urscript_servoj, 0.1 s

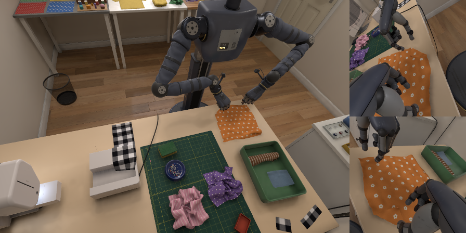R joints 37 38 -92 131 7 -67 69, 292 -5 816, -10 14 -99, 84 55 0, 21, tips 15 22 124, 15 72 125, 6 44 74, -10 40 66, -21 39 59. L joints 43 72 -87 130 62 -33 -16, 293 175 822, -3 -1 -100, -28 96 0, 21, tips 15 -22 125, 15 -72 126, 7 -43 74, -10 -40 66, -21 -39 59. Torso joints 729. Base. Camera 874 -573 1677, -54 23 -81, 28 96 8
servoj([0.6539, 0.6627, -1.5990, 2.2895, 0.1245, -1.1652, 1.2024]) # right
rq_move(200) # right
set_thumb([0.015, 0.022, 0.124]) # right
set_index([0.015, 0.072, 0.125]) # right
set_middle([0.006, 0.044, 0.074]) # right
set_ring([-0.010, 0.040, 0.066]) # right
set_little([-0.021, 0.039, 0.059]) # right
servoj([0.7516, 1.2577, -1.5269, 2.2698, 1.0830, -0.5749, -0.2748]) # left
rq_move(200) # left
set_thumb([0.015, -0.022, 0.125]) # left
set_index([0.015, -0.072, 0.126]) # left
set_middle([0.007, -0.043, 0.074]) # left
set_ring([-0.010, -0.040, 0.066]) # left
set_little([-0.021, -0.039, 0.059]) # left
set_torso([0.729])
set_base([0.000, 0.000, 0.0000])

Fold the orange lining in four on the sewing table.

servoj([0.6744, 0.6446, -1.5920, 2.2706, 0.1747, -1.1657, 1.1873]) # right
rq_move(201) # right
set_middle([0.006, 0.044, 0.073]) # right
servoj([0.7602, 1.2590, -1.5295, 2.2687, 1.1098, -0.5714, -0.3110]) # left
set_thumb([0.016, -0.022, 0.124]) # left
set_middle([0.006, -0.043, 0.074]) # left
set_little([-0.021, -0.039, 0.060]) # left
set_base([0.000, 0.000, -0.0001])
